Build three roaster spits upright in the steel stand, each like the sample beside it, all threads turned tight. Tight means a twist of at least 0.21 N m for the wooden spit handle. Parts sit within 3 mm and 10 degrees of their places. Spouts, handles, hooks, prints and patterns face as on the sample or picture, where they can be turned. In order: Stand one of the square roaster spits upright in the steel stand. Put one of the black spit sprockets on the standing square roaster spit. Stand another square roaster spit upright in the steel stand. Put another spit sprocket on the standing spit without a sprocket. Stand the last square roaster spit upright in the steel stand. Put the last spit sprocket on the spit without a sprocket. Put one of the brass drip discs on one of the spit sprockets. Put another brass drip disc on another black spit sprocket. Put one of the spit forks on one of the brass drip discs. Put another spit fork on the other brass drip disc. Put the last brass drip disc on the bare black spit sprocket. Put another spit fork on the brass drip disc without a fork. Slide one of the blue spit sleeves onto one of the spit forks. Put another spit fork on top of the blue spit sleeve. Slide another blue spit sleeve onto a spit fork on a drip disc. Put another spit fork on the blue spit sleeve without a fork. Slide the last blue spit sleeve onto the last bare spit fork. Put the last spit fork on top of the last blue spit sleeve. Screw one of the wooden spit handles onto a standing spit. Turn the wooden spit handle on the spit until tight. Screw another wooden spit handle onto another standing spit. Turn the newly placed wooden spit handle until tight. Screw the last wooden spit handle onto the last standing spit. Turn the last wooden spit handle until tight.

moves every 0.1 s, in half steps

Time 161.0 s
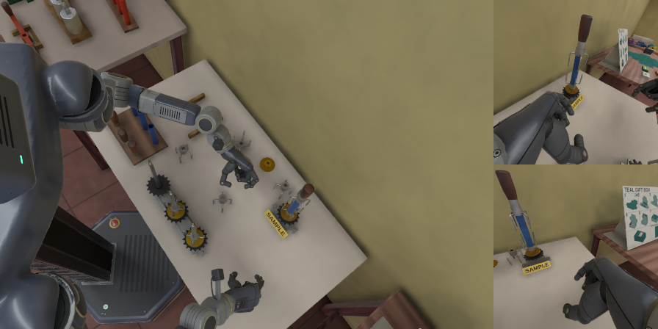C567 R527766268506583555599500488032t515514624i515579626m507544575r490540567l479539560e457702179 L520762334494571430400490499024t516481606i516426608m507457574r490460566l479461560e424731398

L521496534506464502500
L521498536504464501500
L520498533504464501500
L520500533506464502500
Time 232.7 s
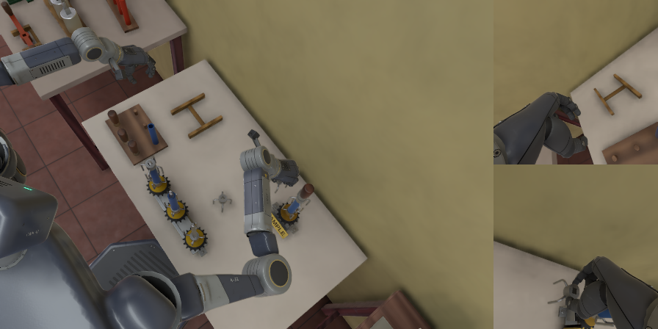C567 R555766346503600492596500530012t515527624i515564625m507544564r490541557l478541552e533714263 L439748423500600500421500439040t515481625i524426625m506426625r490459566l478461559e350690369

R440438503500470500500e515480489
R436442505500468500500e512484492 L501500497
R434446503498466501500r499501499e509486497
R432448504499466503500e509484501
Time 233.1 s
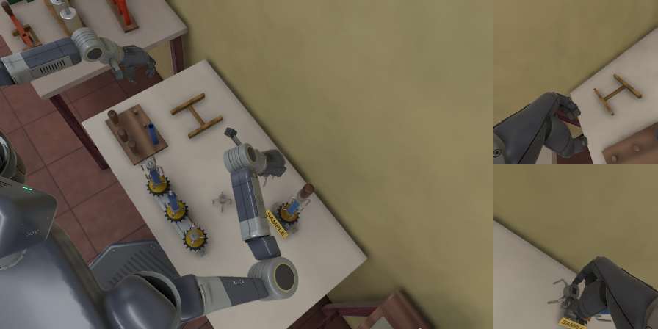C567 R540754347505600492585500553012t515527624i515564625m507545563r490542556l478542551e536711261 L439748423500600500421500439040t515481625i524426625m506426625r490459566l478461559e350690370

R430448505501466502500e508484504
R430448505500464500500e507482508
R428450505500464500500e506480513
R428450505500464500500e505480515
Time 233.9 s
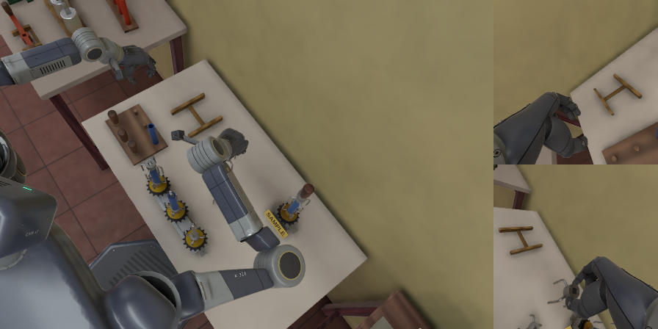C567 R508732350508600496544500590012t515527624i515564625m507545563r490543556l478542551e539702267 L439748423500600500421500439040t515481625i524426625m506426625r490459566l478461559e350690370

R428450505501464502500e498478530
R427450503501464502500e496474533
R427450503500462500500
R426450506500462500500
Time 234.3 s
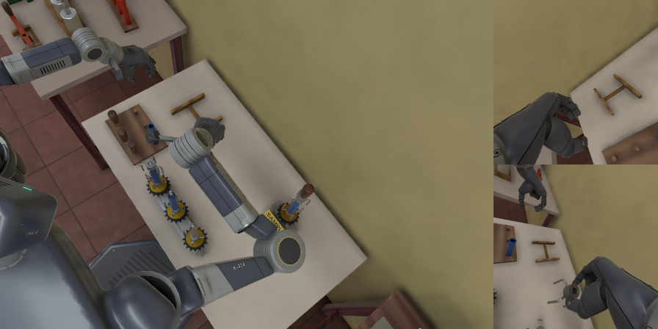C567 R492721352509600499517500599012t515527624i515564625m507545563r490543556l478542551e538696274 L439748423500600500421500439040t515481625i524426625m506426625r490459566l478461559e350691370

R426450506500464500500
R428450505501464502500
R429450503501464502500
R429452503500464500500e482468540
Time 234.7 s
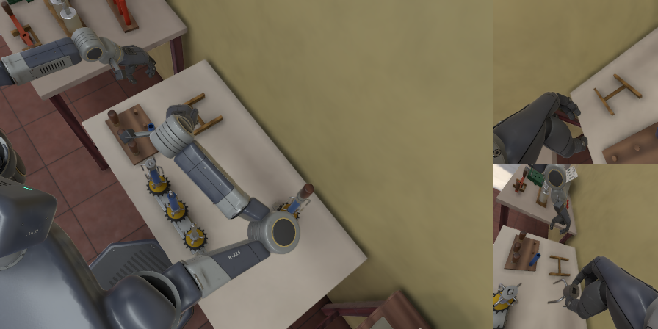C567 R476710354509600501489500599012t515527624i515564625m507545563r490543556l478542551e534690284 L439748424500600500421500439040t515481625i524426625m506426625r490459566l478461559e350691370

R434456503500466500500e481468538
R442460503501470502500
R454466501501476502500
R465472501500482500500
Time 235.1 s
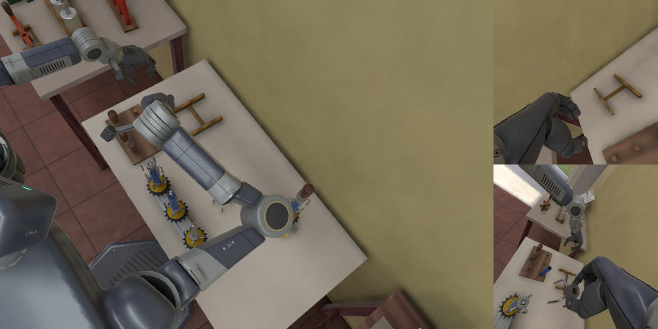C567 R464702355508600503468500595012t515527624i515564625m507545563r490543556l478542551e530685291 L439748424500600500421500439040t515481625i524426625m506426625r490459566l478461559e350691370

R480484498500490500500
hold
hold
hold
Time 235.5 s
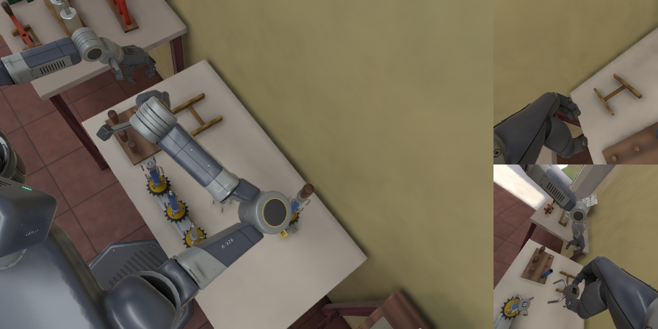C567 R462701355508600503465500594012t515527624i515564625m507545563r490543556l478542551e528683293 L439748423500600500421500439040t515481625i524426625m506426625r490459566l478461559e350691370

B499499500
B495493501
B487482502
L501494491502500499500 B479469503
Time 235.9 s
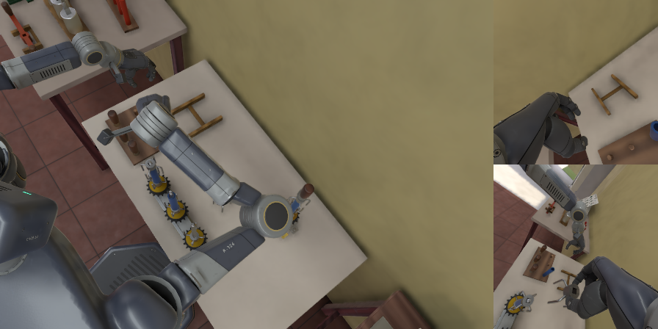C567 R463702351509600502465501594012t515527624i515564625m507545563r490543556l478542551e530683289 L440749419500600499421499439040t515481625i524426625m506426625r490459566l478461559e351690365

B472460503
B469455504
B469455504
B472460504
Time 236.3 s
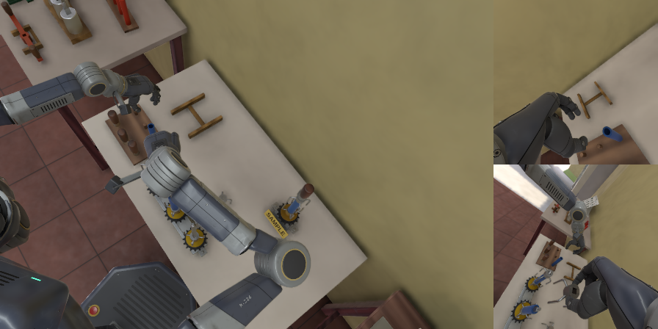C567 R470701326508600504464500593012t515527624i515564625m507545563r490543556l478542551e537684268 L446747394500600501422500438040t515481625i524426625m506426625r490459566l478461559e356691342

B478469503
R494502508 B486481502
hold
hold
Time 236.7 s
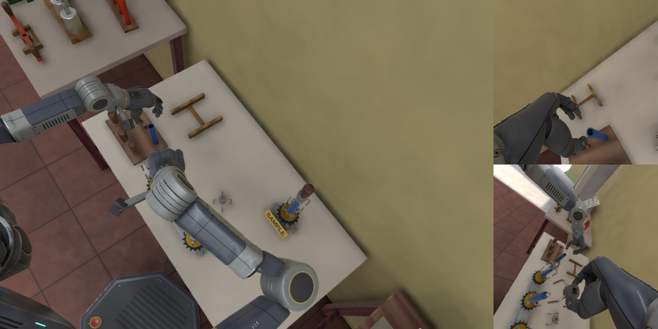C567 R472701318508600504463500593012t515527624i515564625m507545563r490543556l478542551e539684258 L448748386500600501422500438040t515481625i524426625m506426625r490459566l478461559e360691331

hold
hold
hold
hold
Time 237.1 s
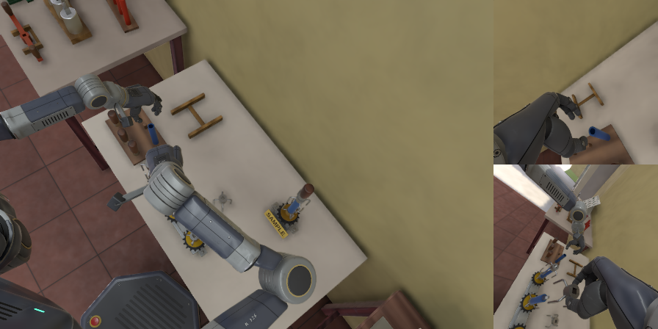C567 R472701320508600503463500593012t515527624i515564625m507545563r490543556l478542551e539684259 L447748387500600500422500437040t515481625i524426625m506426625r490459566l478461559e359691331

hold
hold
hold
hold
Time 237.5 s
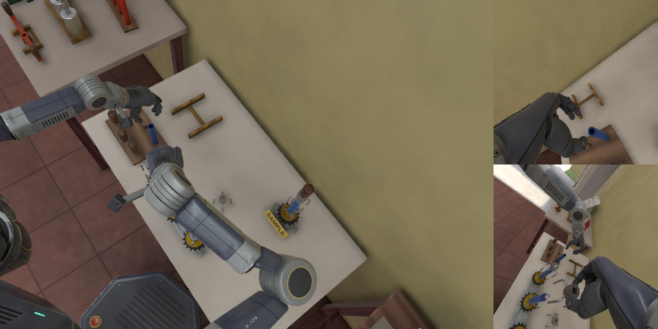C567 R472701320508600503463500593012t515527624i515564625m507545563r490543556l478542551e539684259 L447748387500600500422500438040t515481625i524426625m506426625r490459566l478461559e359691331

R501510496
R501522496
R499532498
R500538500
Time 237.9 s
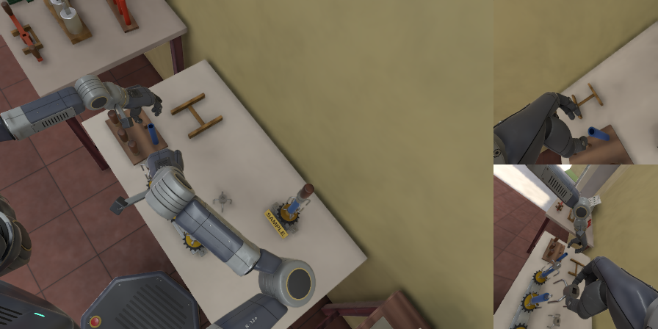C567 R472707320508600503463500593012t515527624i515564625m507545563r490543556l478542551e539687258 L447748387500600500422500438040t515481625i524426625m506426625r490459566l478461559e359691331

R500536500
R499524498
R501512496
R501502496
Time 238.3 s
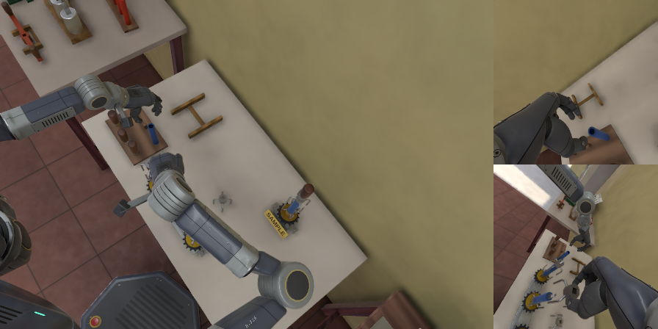C567 R472712320508600503463500593012t515527624i515564625m507545563r490543556l478542551e540691257 L447748387500600500422500437040t515481625i524426625m506426625r490459566l478461559e359691331

hold
hold
R498512501
R496528501499498498500
R497542499e501520491
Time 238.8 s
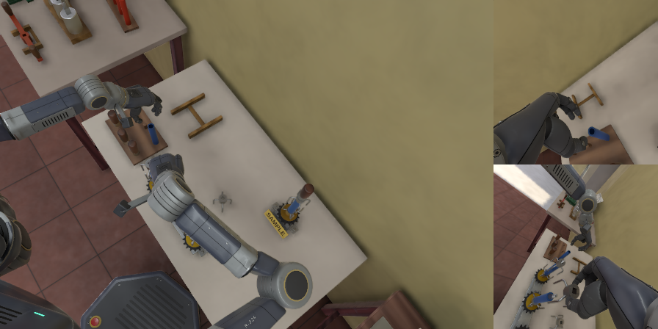C567 R471715320509600503463501593012t515527624i515564625m507545563r490543556l478542551e539692257 L447748387500600500422500438040t515481625i524426625m506426625r490459566l478461559e359691331

R499550498500498500500e504526486
R501550496e503530484
R501544496e500526487
R499534496e501520489
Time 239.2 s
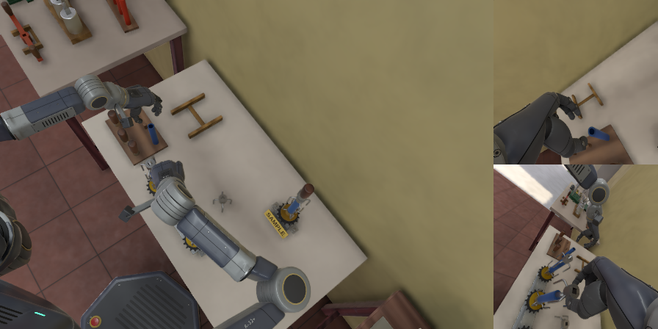C567 R471726320509600503462501593012t515527624i515564625m507545563r490543556l478542551e540698254 L447748387500600500422500437040t515481625i524426625m506426625r490459566l478461559e359691331

R499526498e500516492
R501522497t501519494i503484495e501514491
R501522497e500516492
R501522496e500516492
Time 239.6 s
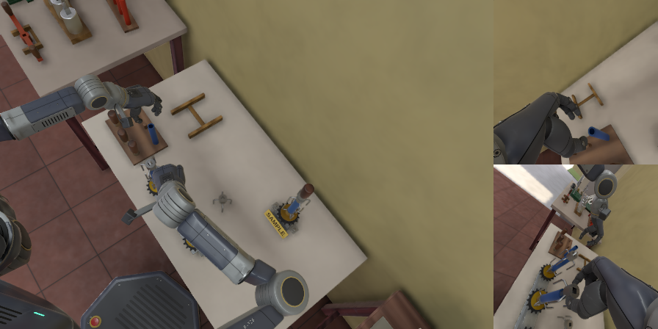C567 R471732321509600503462501593012t515528624i516564626m507545563r490543556l478542551e539701252 L447748387500600500422500437040t515481625i524426625m506426625r490459566l478461559e359691331

R499522496e500512494
R499520496e500510494
R499518498e500510494
R501510497e501506496
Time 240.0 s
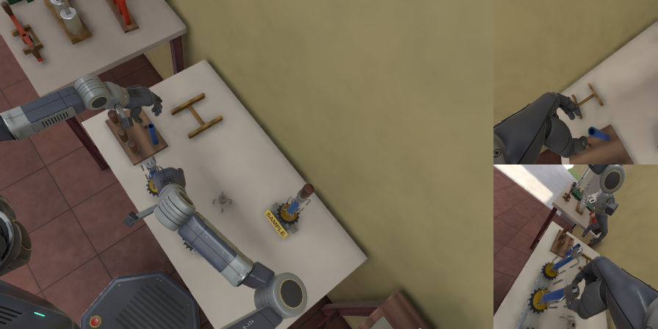C567 R471737321509600503462501593012t515528624i516564626m507545563r490543556l478542551e539704251 L447748387500600500422500438040t515481625i524426625m506426625r490459566l478461559e359691331

R501502497
hold
hold
R499500498t501509498i501491498 L499518498t500497500i499501500m500501500
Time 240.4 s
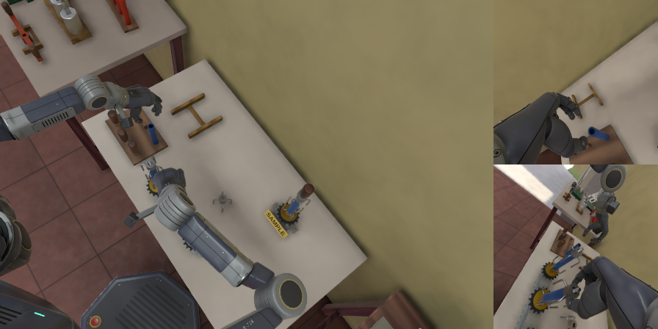C567 R471738321509600503462501593012t515528624i516565626m507545563r490543556l478542551e539704250 L447749387500600500422500437040t515481625i524426625m506426625r490459566l478461559e359691331

Rt500499500i500499500 L500538500t500492499i499504500m500503500r500500499l501500499
Rt500499500i500501500 L499544503t500497500i500501500m500501500r499500500l501500500
Rt500498500i500503500 L498540501t500501500m500501500l500500501
Rt500497500i500504500 L499522498r500500501l500500501
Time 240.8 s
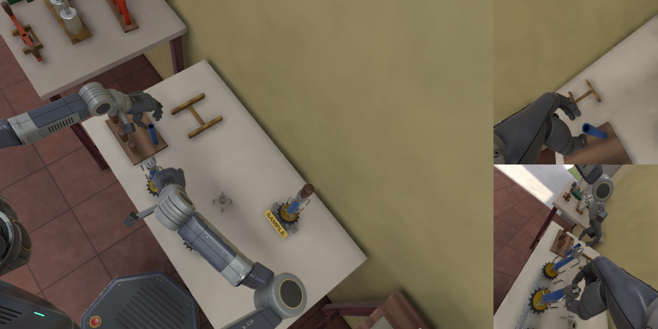C567 R471738321509600503462501593016t515525624i516567626m507545563r490543556l478542551e539704250 L447758388500600500422500437035t515478624i524427625m506427625r490460566l479461559e360696330

R503496497t500493500i500509500m500499503r500499502l500499501 L501506497
R513482500t500493500i499507500m500499506r501497503l500500503 L501498497
R522470504t500497500m500500506r500498506l500499504
R532470507501502502500m500500506r500499504l501497504
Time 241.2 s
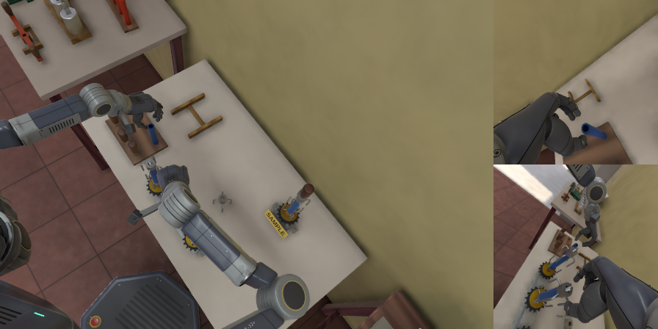C567 R474734322509600503462501593026t515519624i515575626m507544569r490540561l478541555e540703250 L447758388500600500422500437036t515479624i524427625m506428625r490460566l479461560e361697330

R538480507499504504500i500500499m500500505r500500503l501498505
R556500505497508511500r500500502
R573522505497512518500r500500502e524526442
R582538502496514522500m500500501r500500502l500500502
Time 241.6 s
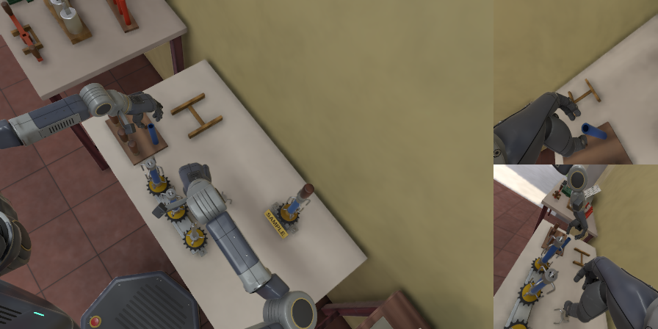C567 R487736323499600501469499595025t515519624i515574625m507544573r490540564l478539559e544705242 L447758388500600500422500437036t515479624i524427625m506428625r490460566l479461560e361697330

R584546501495516525500r500500502
R584552501496516526500r500500502
R584558501495516525500
R584560499495518525500
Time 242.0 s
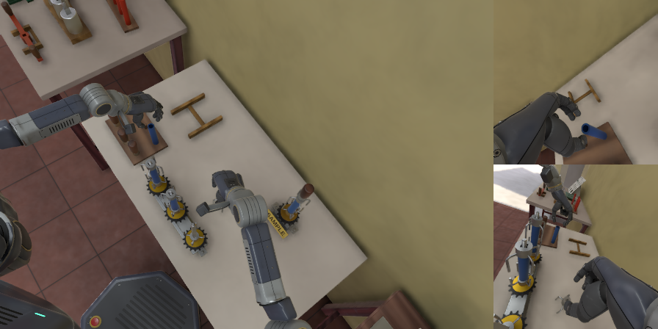C567 R505748324479598498481498598025t515519624i515574625m507544574r490540566l478539560e545715228 L447758388500600500422500437036t515479624i524427625m506428625r490460566l479461560e361697330

R583560497495518525500e491530463
R581560498495516525500e490522474
R575556498496516522500e489520485
R558544497497512518500
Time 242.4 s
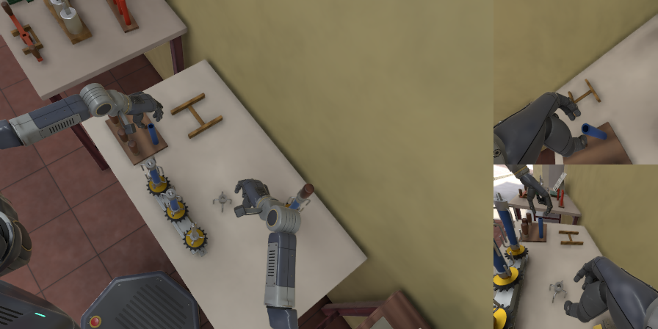C567 R522761324461592498494500600025t515519624i515574625m507544574r490540566l478539560e543721222 L447758388500600500422500437036t515479624i524427625m506428625r490460566l479461560e361697330

R539528498497508511500
R518512498499504504500
hold
hold
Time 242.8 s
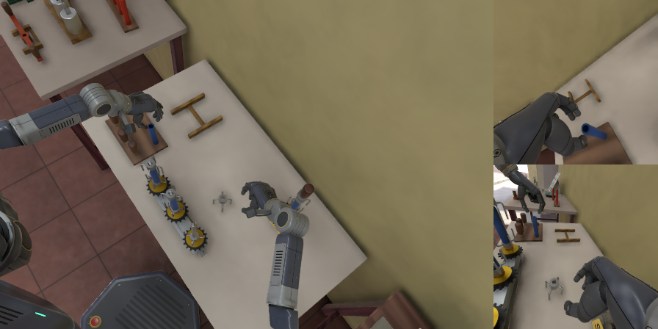C567 R525763324458591499496500600025t515519624i515574625m507544574r490540566l478539560e542722221 L447758388500600500422500437036t515479624i524427625m506428625r490460566l479461560e361697330

hold
L501512496e505500503
R499500498 L501528496
L501534496500498500500
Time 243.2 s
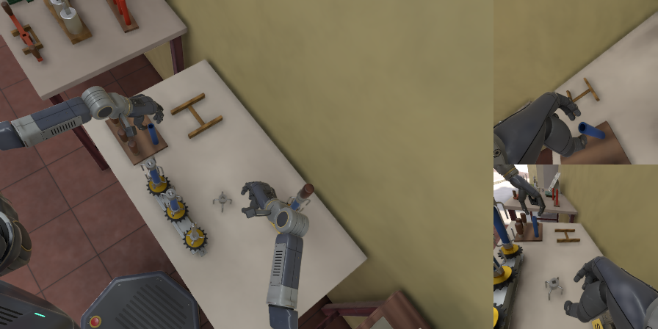C567 R525763324458591499496500600025t515519624i515574625m507544574r490540566l478539560e541722221 L447762388500600500422500437036t515479624i524427625m506428625r490460566l479461560e361697330

L499532496
L499526496
L501520496
L501510497
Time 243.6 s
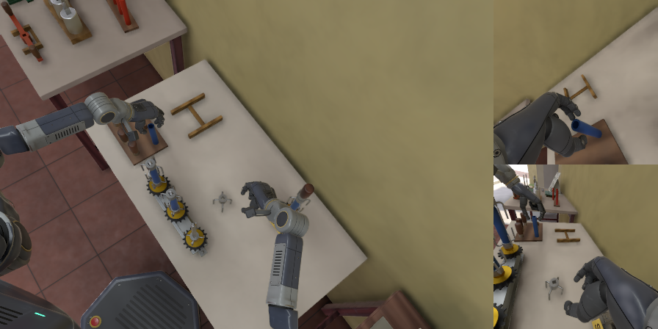C567 R525763324458591499496500600025t515519624i515574625m507544574r490540566l478539560e541722221 L447768387500600500422500437036t515479624i524427625m506428625r490460566l479461560e362701329

hold
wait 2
Lt500495500i500505500m500505500
hold
Lt500495500i500505500m500505500
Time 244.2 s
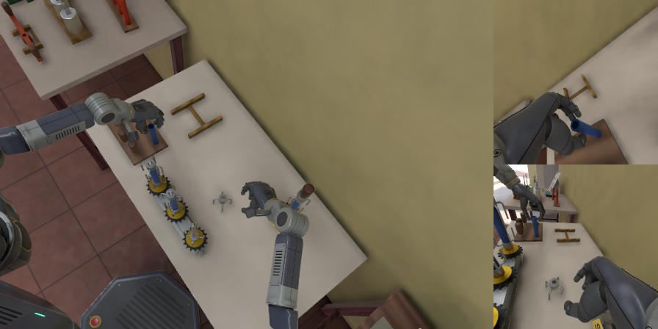C567 R525763324458591499496500600025t515519624i515574625m507544574r490540566l478539560e541722221 L447768387500600500422500437029t515475624i524431625m506431625r490460566l479461560e362701329

Lt500496500i500505500m500505500
Lt500496500i500505500m500505500
Lt500496500i500505500m500505500
Lt500496500i500505500m500505500
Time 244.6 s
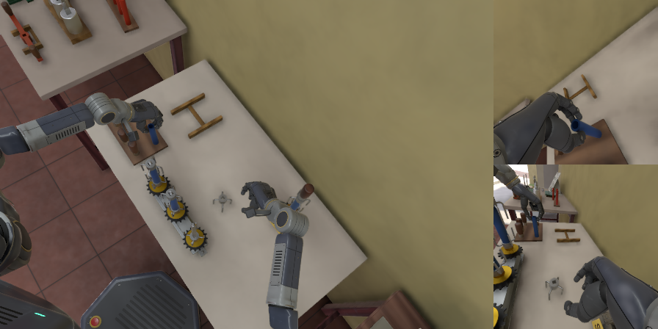C567 R525763324458591499496500600025t515519624i515574625m507544574r490540566l478539560e541722221 L447768387500600500422500437019t516471624i524437625m506437625r490460566l479461560e362701329

Lt499501500i500505500m500502500
Lt500499500i500501500
Lt500491498i499502499m500503499r500500499l500500499
Lt501484496i499504498m500506498r500500497l501500497
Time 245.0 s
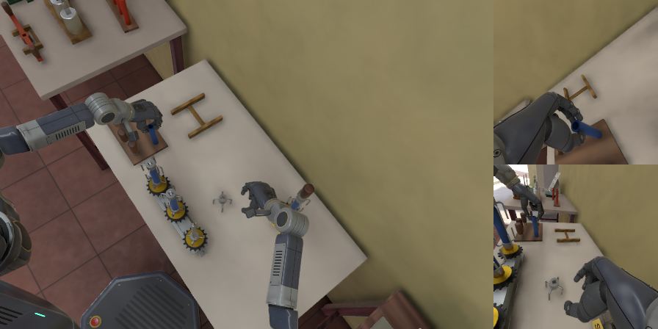C567 R525763324458591499496500600025t515519624i515574625m507544574r490540566l478539560e541722221 L447768387500600500422500437017t515471625i524439626m506439626r490460566l479461559e362701329

Lt501487496i499505498
Lt501488496i499507498m499507497r500500497l501499497
Lr500500497l501500497
Lr500500497l500500498
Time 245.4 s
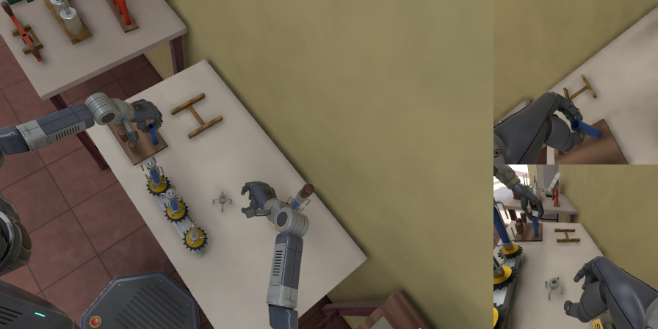C567 R525763324458591499496500600025t515519624i515574625m507544574r490540566l478539560e541722221 L447768387500600500422500437014t516468624i524439625m506439625r490460562l479460555e362701329

Lt501488497r500500497l500500498
L499486496
L499468498r500499497l500499498
L501448497e495468510
